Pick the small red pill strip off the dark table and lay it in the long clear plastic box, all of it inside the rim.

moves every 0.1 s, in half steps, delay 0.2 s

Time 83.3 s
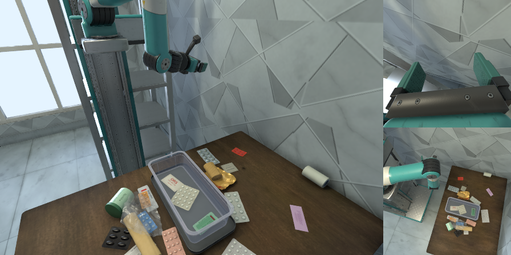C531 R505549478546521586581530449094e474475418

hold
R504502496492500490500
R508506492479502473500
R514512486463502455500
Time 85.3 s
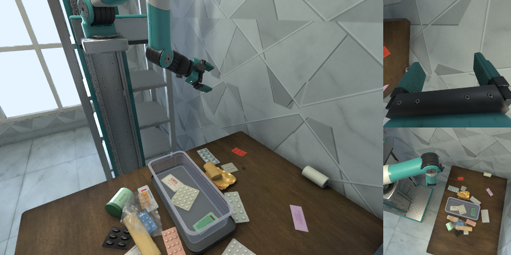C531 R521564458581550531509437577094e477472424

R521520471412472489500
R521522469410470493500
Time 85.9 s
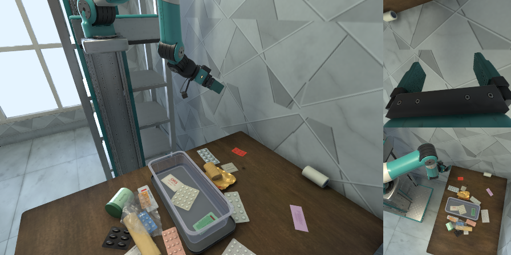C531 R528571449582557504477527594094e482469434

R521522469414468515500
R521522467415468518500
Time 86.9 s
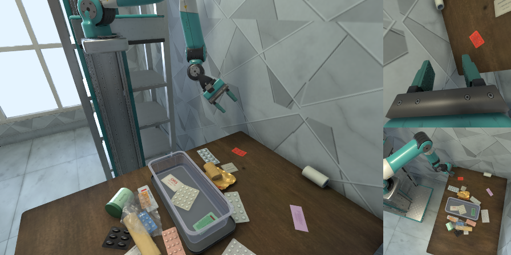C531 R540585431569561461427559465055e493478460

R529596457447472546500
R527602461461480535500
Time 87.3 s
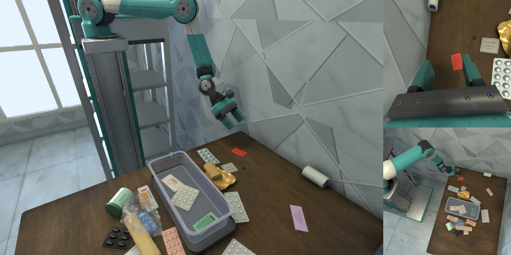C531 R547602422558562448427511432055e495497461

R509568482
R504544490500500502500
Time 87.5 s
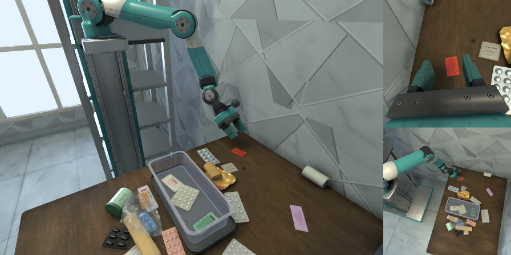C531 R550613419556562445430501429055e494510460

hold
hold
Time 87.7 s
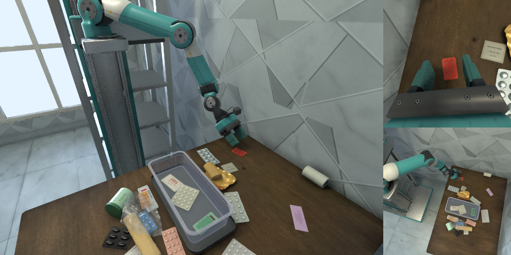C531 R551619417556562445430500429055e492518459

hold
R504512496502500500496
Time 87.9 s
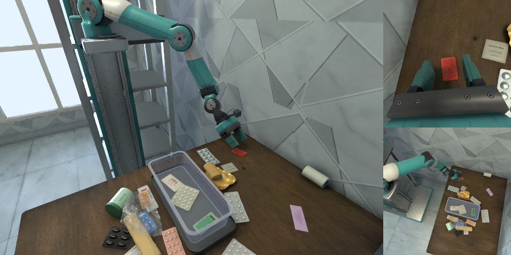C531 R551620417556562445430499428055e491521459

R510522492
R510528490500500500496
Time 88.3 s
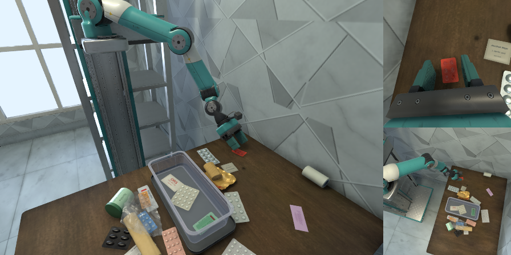C531 R552623416556563446430500428047e490524458

R502518498
R502514498
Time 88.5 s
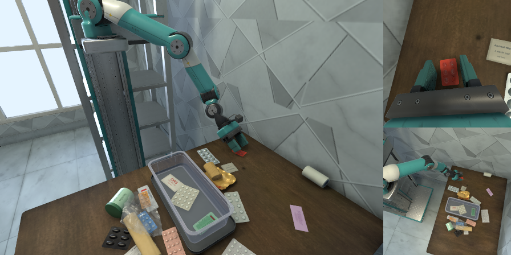C531 R553625415556563445430500428047e489528458

R500514500
R500508500
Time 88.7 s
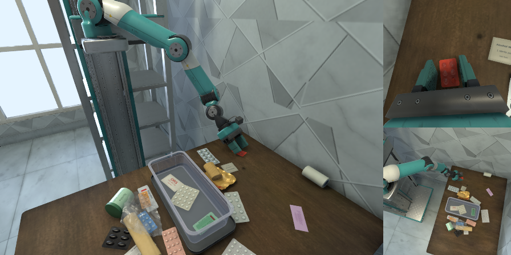C531 R553627415556563445430500428044e488531458

hold
R500504500500500500496
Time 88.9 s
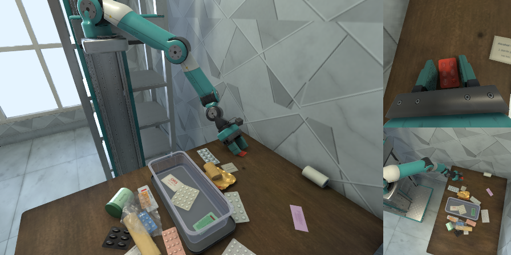C531 R553628415556562445430500428043e487533458

hold
R500504500500500500496
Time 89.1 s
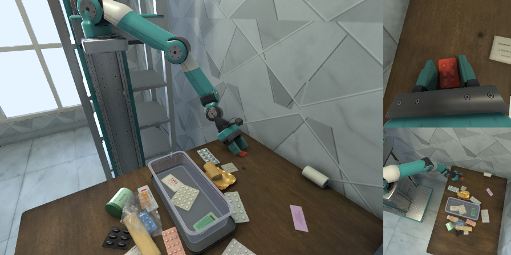C531 R553628415556562445430500428043e487533458

R498504498500500500496
hold
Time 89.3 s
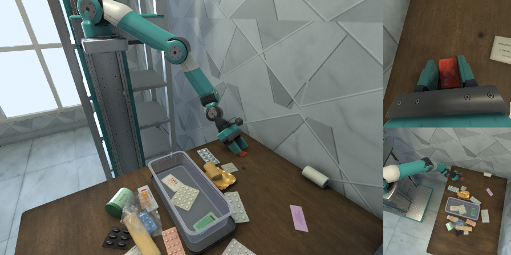C531 R553628415556562445430500428040e486533458

R500504500500500502496
hold
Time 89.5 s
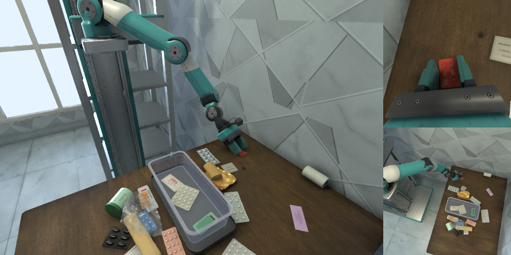C531 R553628415556562445430500428037e486533458

hold
hold
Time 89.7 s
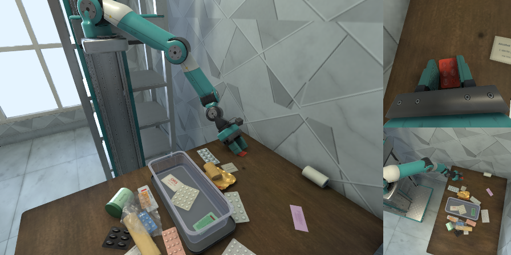C531 R553628415556562445430500428036e486533458

hold
R496486498500502500500
R496468496
R496446490500502500500
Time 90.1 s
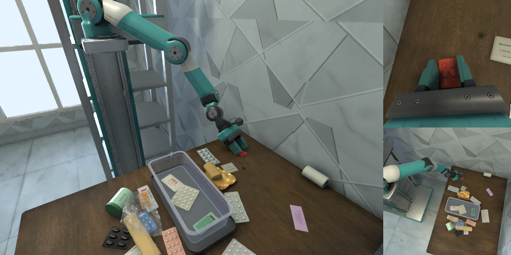C531 R553628415556562445430500428036e486533458

R487436482500504500500
R477422469500508500500
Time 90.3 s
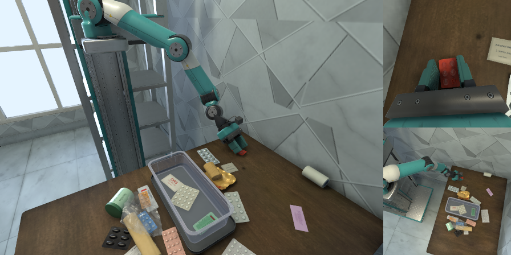C531 R553626415556562445430500429036e488529458

R469420457500510500500
R458424439500510500500
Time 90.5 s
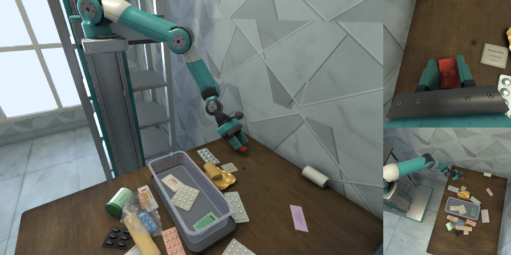C531 R552621414555562445429500429036e491521457

R450438429500510500500
R442456418500512500500
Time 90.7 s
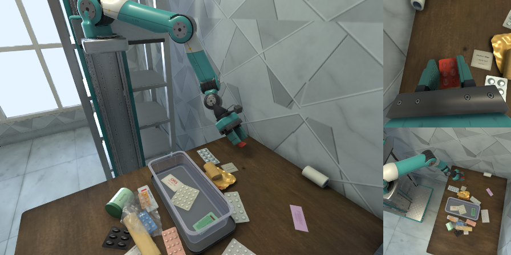C531 R549612410554562443427500431036e493511454

R437474414500512500500
R437488412500510500500
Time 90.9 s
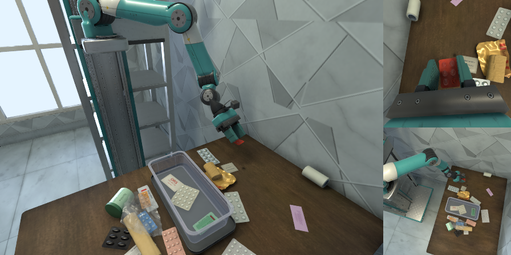C531 R545605404552562441425500434036e492503448

R437496412498510500500
R437500414498510500500
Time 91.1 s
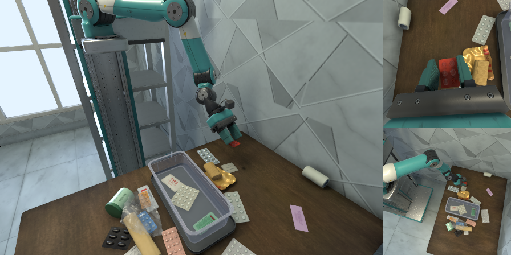C531 R539601395549562439422500437036e490499441

R437500414500510500500
R435498410500510500500
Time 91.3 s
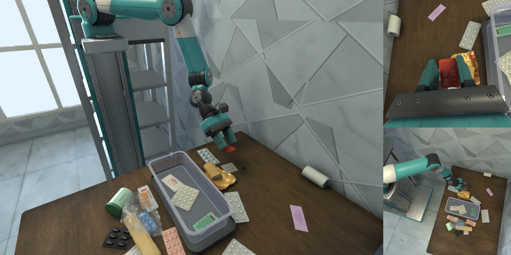C531 R530600383547562437419500441036e487497434

R437500414500510500500
R435502412500510500500
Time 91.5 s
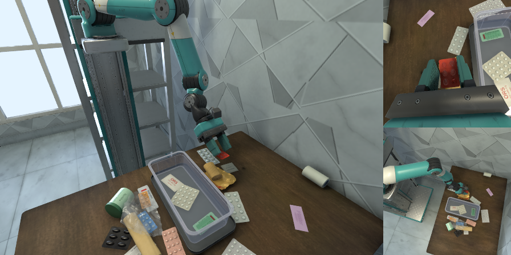C531 R525600377545562435418500443036e483497427

R437506412500510500500
R440512418500512500500
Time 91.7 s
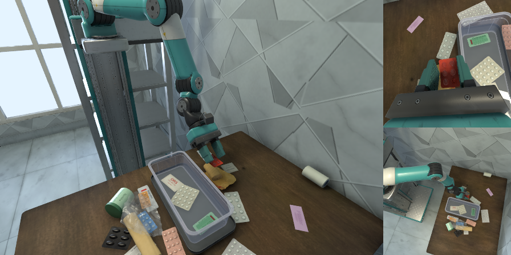C531 R517600365542562433415500447036e478497420

R446518428500512500500
R456522443500508500500
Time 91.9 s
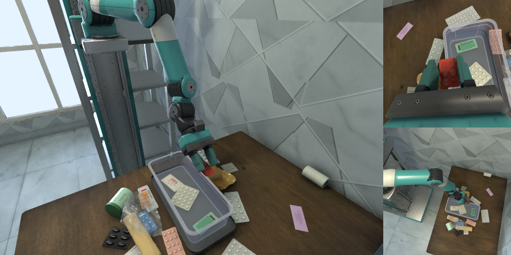C531 R512600358540562432414500449036e473498414

R473520461500506500500
R487512482
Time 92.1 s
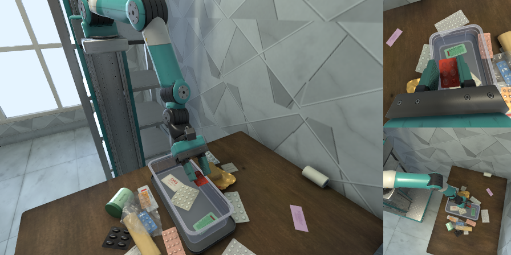C531 R504602348536562430411500454036e468500409

hold
hold
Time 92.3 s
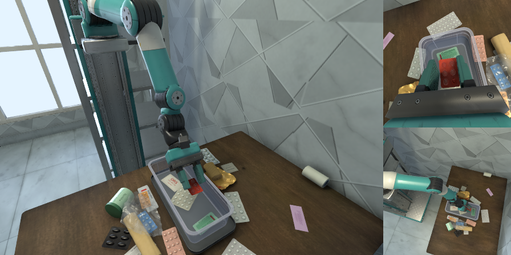C531 R501605344535562430410500456036e466503407

hold
R502516498
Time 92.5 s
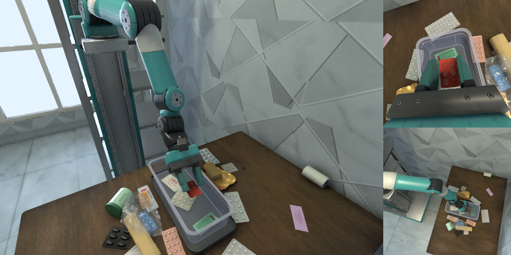C531 R501605343535562430410500456036e465504406

R502536494
R504554492
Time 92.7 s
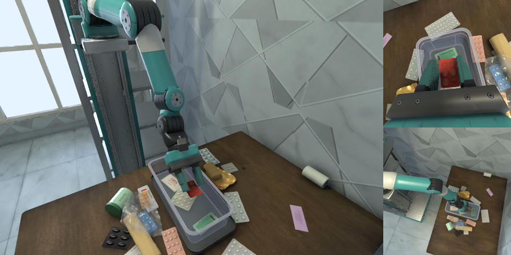C531 R501605343535562429410500456036e465504407

R506558492
R504554494
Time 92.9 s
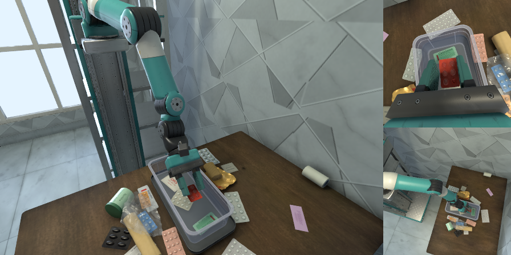C531 R501610342534562430410500456036e465508407

R502544494
R502534496
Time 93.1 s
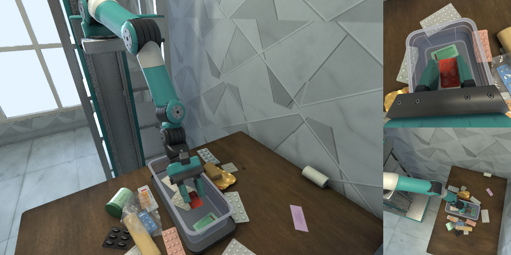C531 R502616341534562430410500456036e464515408

R502528498
R500520500
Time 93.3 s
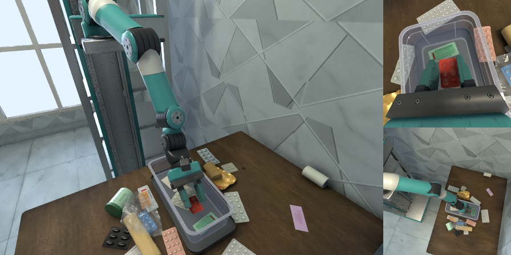C531 R502620341535562430410500456036e463521409

R500520500
hold
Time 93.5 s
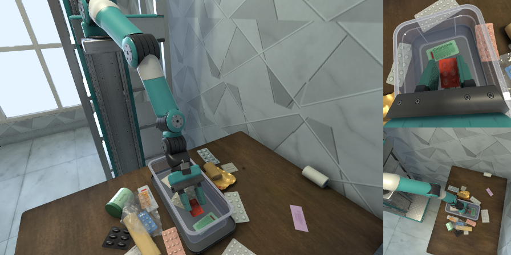C531 R502623341535562430410500456036e462525410

R500504500
hold
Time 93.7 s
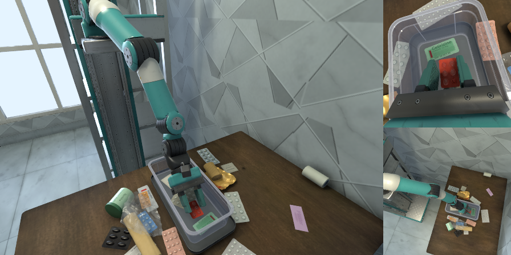C531 R502625341535562430410500456036e461528410

hold
R500500500500500500511
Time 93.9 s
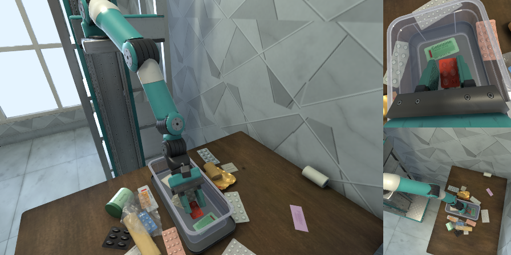C531 R502625341535562430410500456036e461529411

hold
hold
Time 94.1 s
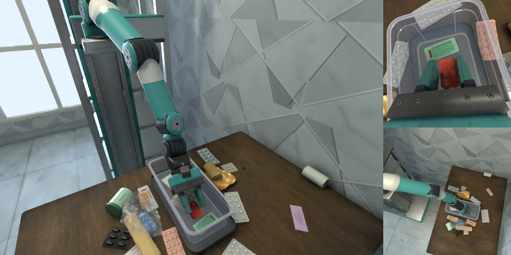C531 R502625341535562430410500456036e461529411

hold
R500498500
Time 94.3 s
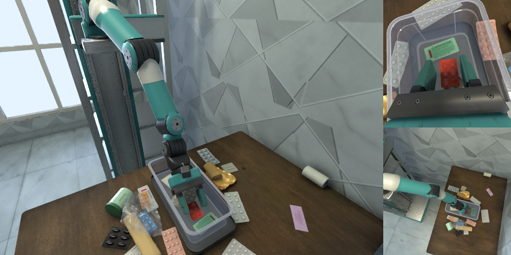C531 R502625341535562430410500456047e461529411

R500486502
R498468504
R496444508
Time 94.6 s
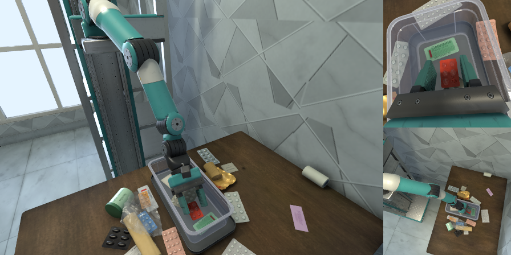C531 R502625341535562430410500456047e461529410

R494424510500500500540
R492412512500500500540
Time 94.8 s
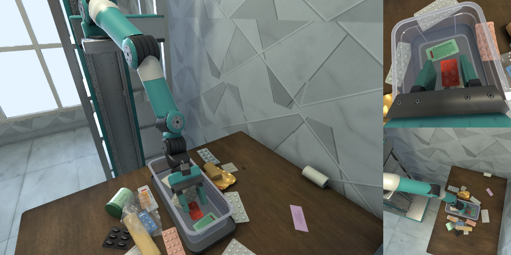C531 R502622341535562430410500456047e462525409

R490408514500500500540
R490406516500500500526
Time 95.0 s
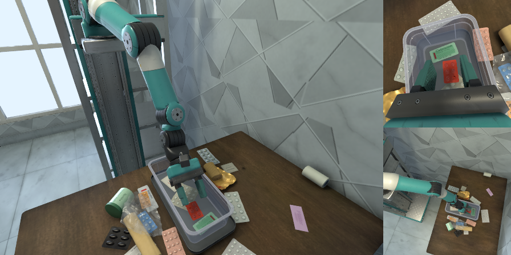C531 R501614342535562429410500456047e464515408

R491416518
R492432514
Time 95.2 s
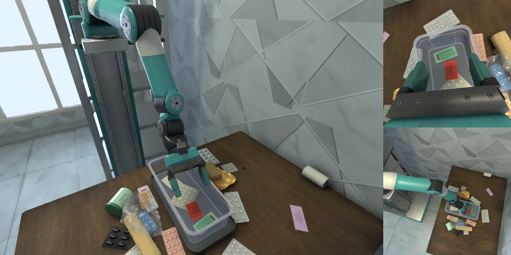C531 R500605344535562429410500456087e465504406

R494452510
R496474506
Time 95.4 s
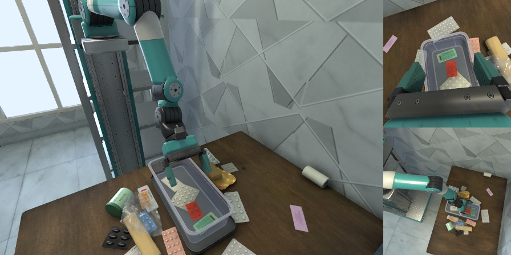C531 R499596346535562429410500456094e466494407

hold
hold
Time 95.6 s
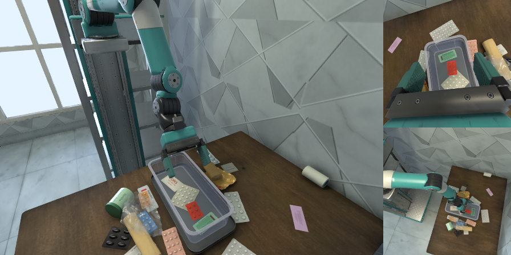C531 R498590347535562429410500456094e466488407

hold
hold
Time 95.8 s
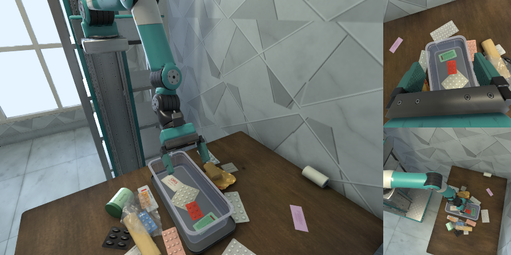C531 R498589347535562430410500456094e466486407

hold
hold
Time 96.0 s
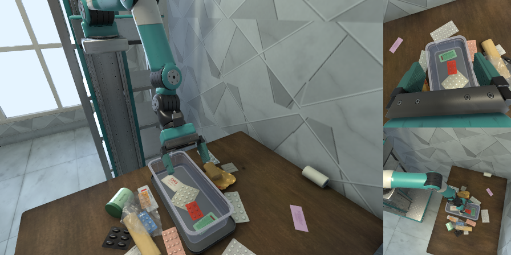C531 R498589347535562429410500456094e466486407

hold
hold
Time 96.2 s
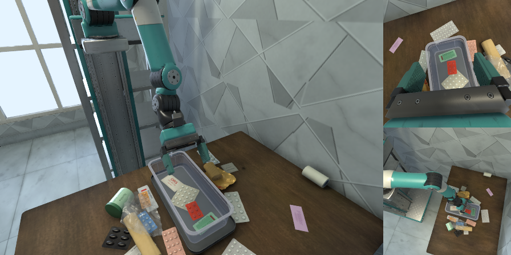C531 R498589347535562429410500456094e466486407

hold
hold
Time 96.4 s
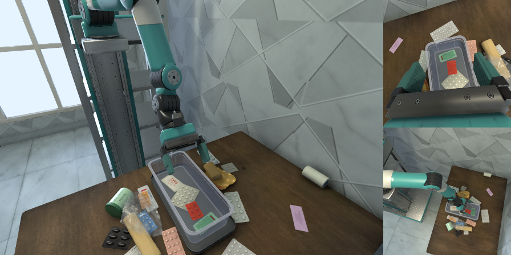C531 R498589347535562429410500456094e466486407

done
